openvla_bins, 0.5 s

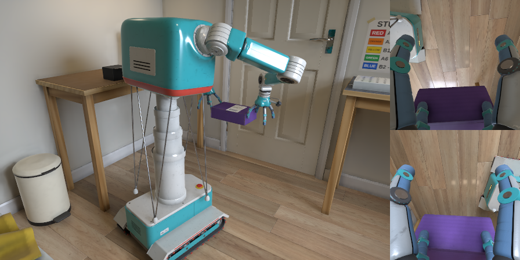R 359 -73 1458, -3 86 51, -100 2 -9, 126, tips 0 -73 123, 73 0 123, 0 69 121, -71 0 124. L 94 -153 1666, 14 93 33, -8 -32 94, 126, tips 0 73 123, 73 0 123, 0 -75 123, -73 0 123. Base. Camera 1133, 0 -92 -38

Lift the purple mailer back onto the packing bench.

127 95 114 128 128 128 254 128 128 128 128 128 128 128 131 129 126 128 126 128 95 114 127 127 129 255 128 128 128 128 128 128 128 136 132 129 128 128 128 128 128
